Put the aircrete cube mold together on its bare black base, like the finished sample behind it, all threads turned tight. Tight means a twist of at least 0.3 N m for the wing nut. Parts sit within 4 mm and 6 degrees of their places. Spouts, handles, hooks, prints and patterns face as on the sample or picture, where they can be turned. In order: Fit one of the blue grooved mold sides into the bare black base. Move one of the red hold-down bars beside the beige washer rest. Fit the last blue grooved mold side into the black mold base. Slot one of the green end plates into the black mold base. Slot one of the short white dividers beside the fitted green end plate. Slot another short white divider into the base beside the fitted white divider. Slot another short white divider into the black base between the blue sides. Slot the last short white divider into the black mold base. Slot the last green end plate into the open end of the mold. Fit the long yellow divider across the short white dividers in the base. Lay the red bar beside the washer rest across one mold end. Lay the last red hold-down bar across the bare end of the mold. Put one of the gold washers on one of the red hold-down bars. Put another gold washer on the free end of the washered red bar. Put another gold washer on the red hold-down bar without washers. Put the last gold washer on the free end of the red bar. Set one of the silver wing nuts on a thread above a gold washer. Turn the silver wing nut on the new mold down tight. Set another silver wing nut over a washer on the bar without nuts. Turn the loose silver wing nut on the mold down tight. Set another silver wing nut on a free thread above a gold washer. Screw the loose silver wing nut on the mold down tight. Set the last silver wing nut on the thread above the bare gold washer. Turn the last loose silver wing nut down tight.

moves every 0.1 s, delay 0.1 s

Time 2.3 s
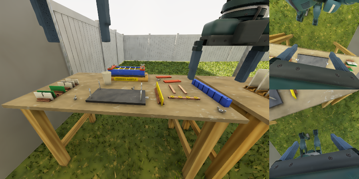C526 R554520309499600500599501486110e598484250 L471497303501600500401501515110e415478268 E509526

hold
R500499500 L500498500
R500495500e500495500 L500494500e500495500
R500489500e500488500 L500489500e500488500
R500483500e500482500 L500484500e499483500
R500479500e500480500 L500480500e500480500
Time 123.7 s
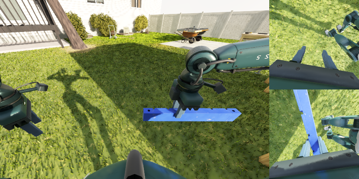C538 R542575309500600499500499400026e607501276 L407581296500600500569500427057e365541228 E500538

B576498446
B576498446
B577498446
B577497446
B575497447
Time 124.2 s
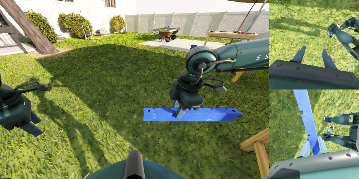C538 R542575309500600499500499400026e607501276 L407581296500600500569500427057e365541228 E500538

B574498448
B574498448
B572498449
B570498450
B569498451
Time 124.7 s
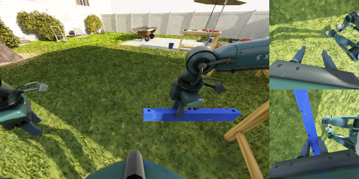C538 R542575309500600499500499400026e607501276 L407581295500600500569500427057e365541228 E500538

B567498453
B566498454
B563499456
B560499457
B557499459
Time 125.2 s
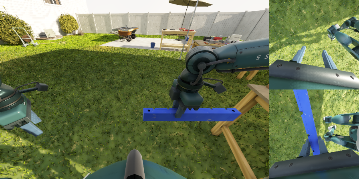C538 R542575309500600499500499400026e607501276 L407581295500600500569500427057e365541229 E500538

B555499461
B553499464
B550499466
B546500467
B542500469
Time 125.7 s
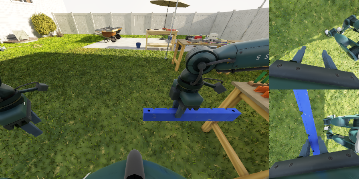C538 R542575309500600499500499400026e607501277 L407581295500600500569500427057e365541230 E500538

B539500472
B536499475
B532500478
B528500481
B524500483
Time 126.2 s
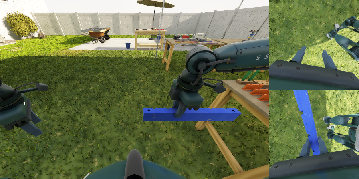C538 R542575309500600499500499400026e608501277 L407581295500600500569500427057e365541232 E500538

B521500485
B517500488
B512500491
B508500494
B505500497
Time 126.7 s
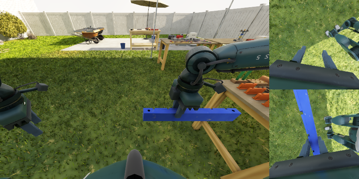C538 R542575309500600499500499400026e608501278 L407581295500600500569500427057e365541234 E500538

B504500499
B508500500
B517500500
B528500500
B537500500
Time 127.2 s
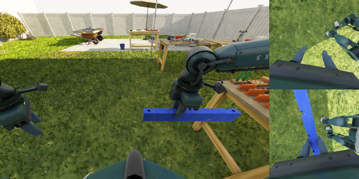C537 R542575309500600500500500400026e608502277 L407581296500600501569501427057e365541234 E500538

B545500500
B551500500
B557500500
B562500500
B566500500
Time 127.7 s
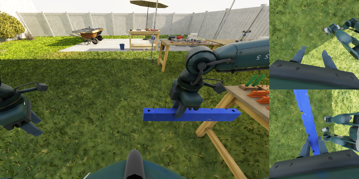C538 R542575309500600499500499400026e608501275 L407581296500600501569500427057e365541231 E500538

B569500500
B570500501
B570500501
B568500500
B566500500
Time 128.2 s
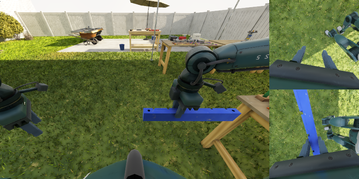C538 R542575309500600499500499400026e608501274 L407581295500600500569500427057e365541231 E500538

B562500500
B556500500
B550500500
B543500500
B534500500
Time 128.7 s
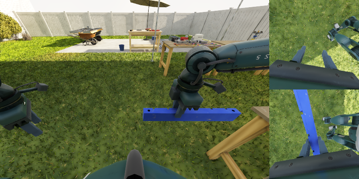C538 R542575309500600499500499400026e608501276 L407581295500600500569500427057e365541232 E500538

B526500500
B517500500
B508500500
B504500499
B506500497
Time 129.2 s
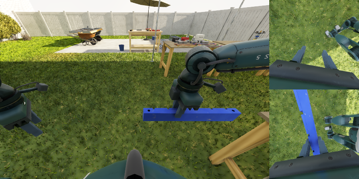C538 R542575309500600499500499400026e608501278 L407581295500600500569500427057e365541234 E500538

B511500494
B518500491
B524500488
B529499486
B534499484
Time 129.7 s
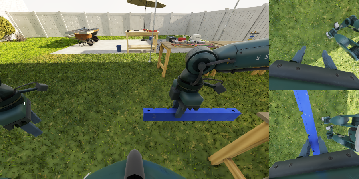C538 R542575309500600499500499400026e608501277 L407581296500600501569500427057e365541232 E500538

B538498481
B543498478
B548498476
B552498474
B555498472
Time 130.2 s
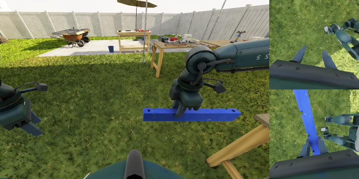C538 R542575309500600500500500400026e607501277 L407581296500600501569500427057e365541231 E500538

B558497471
B562497469
B565497467
B568497466
B570496465
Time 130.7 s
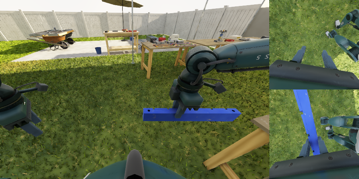C538 R542575309500600499500499400026e607501276 L407581295500600500569500427057e365541229 E500538

B572496464
B573496463
B574496463
B575496462
B576496462
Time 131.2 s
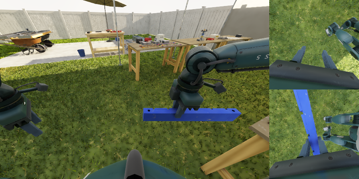C538 R542575309500600499500499400026e607501276 L407581296500600500569500427057e365541229 E500538

B575496462
B574496463
B574496463
B572496464
B570496464
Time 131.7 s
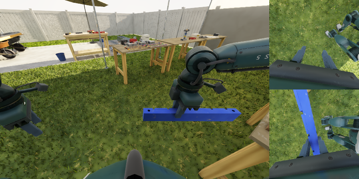C538 R542575309500600499500499400026e607501276 L407581296500600500569500427057e365541229 E500538

B568496465
B566497467
B562497469
B559497471
B556497472
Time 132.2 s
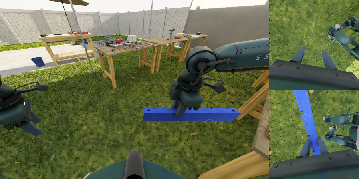C538 R542575309500600499500499400026e607501276 L407581295500600500569500427057e365541230 E500538

B552498474
B548498476
B543498478
B538499480
B533499483
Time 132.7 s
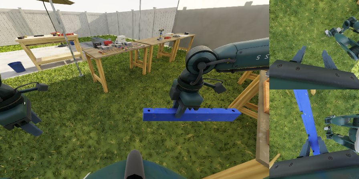C538 R542575309500600499500499400026e608501277 L407581295500600500569500427057e365541231 E500538

B529499486
B524499489
B518500491
B512500493
B507500496
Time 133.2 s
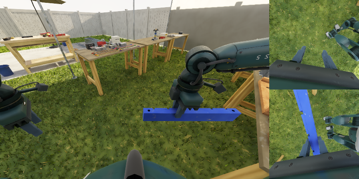C538 R542575309500600499500499400026e608501277 L407581295500600500569500427057e365541233 E500538

hold
B504500499
B508500496
B514500494
B519500492
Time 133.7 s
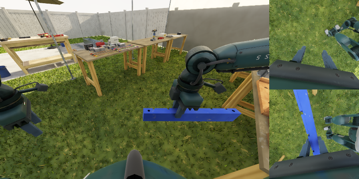C537 R542575309500600500500500400026e608501278 L407581296500600501569500427057e365541234 E500538

B524500490
B528500488
B533500486
B537500483
B542500481
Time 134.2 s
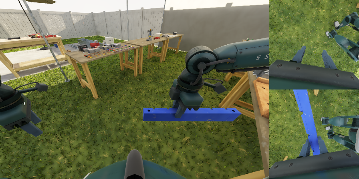C538 R542575309500600500500500400026e608501277 L407581296500600501569500427057e365541232 E500538

B546500480
B549500479
B553499477
B556499475
B560499474
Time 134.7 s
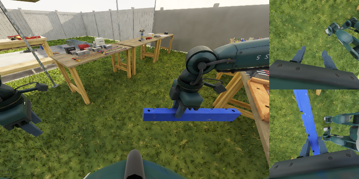C538 R542575309500600499500499400026e608501276 L407581296500600501569500427057e365541230 E500538

B563499473
B565499471
B567499470
B569499469
B571499469
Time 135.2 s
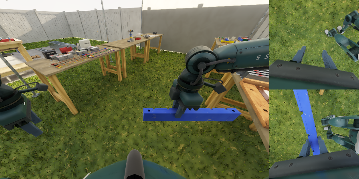C538 R542575309500600499500499400026e607501276 L407581296500600501569500427057e365541230 E500538

B573499468
B574499468
B575499467
B576498467
B576498466
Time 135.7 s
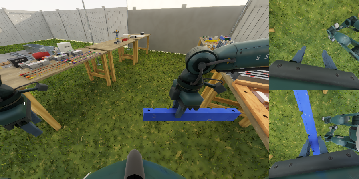C538 R542575309500600499500499400026e607501275 L407581296500600500569500427057e365541229 E500538

B576498467
B576499467
B574499468
B573499468
B571499468
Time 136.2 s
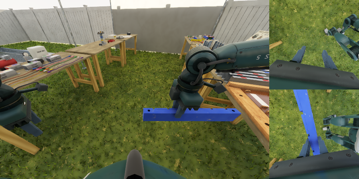C538 R542575309500600499500499400026e608501275 L407581295500600500569500427057e365541229 E500538

B570499469
B568499470
B566499471
B562499473
B560499474
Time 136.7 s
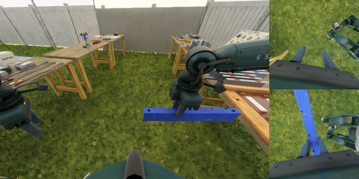C538 R542575309500600499500499400026e608501276 L407581295500600500569500427057e365541230 E500538

B557499475
B554500476
B550500478
B545500480
B541500482
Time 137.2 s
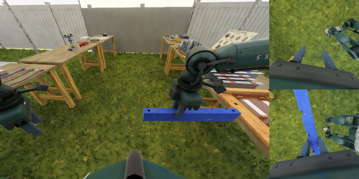C538 R542575309500600499500499400026e608501276 L407581295500600500569500427057e365541231 E500538

B537500484
B533500486
B528500487
B524500489
B519500492
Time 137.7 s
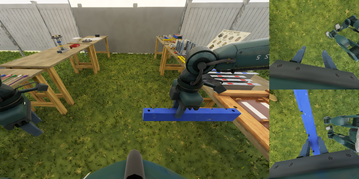C538 R542575309500600499500499400026e608501277 L407581295500600500569500427057e365541233 E500538

B514500494
B509500496
hold
hold
hold
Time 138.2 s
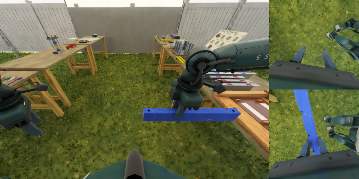C538 R542575309500600499500499400026e608501278 L407581295500600500569500427057e365541234 E500538

hold
hold
hold
B501500500
B504500500
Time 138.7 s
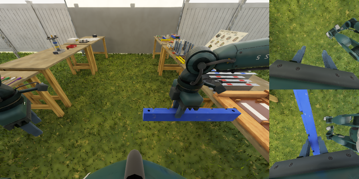C538 R542575309500600499500499400026e608501278 L407581295500600500569500427057e365541235 E500538

B508500500
B512500500
B515500500
B519500500
B522499500
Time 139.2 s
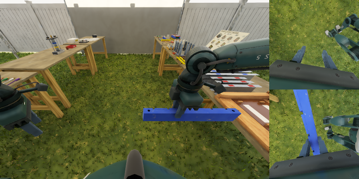C538 R542575309500600499500499400026e608501277 L407581296500600501569500427057e365541234 E500538

B526499500
B529500500
B532500500
B535499500
B538499500
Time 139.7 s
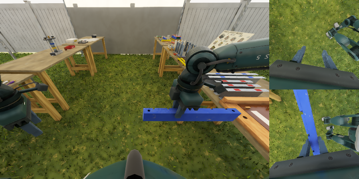C538 R542575309500600499500499400026e608501276 L407581296500600501569500427057e365541233 E500538

B542500500
B545500500
B547499500
B550499500
B553499500
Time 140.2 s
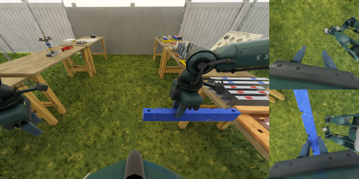C538 R542575309500600499500499400026e608501275 L407581296500600501569500427057e365541232 E500538

B556499500
B558499500
B561499500
B562499500
B565499500
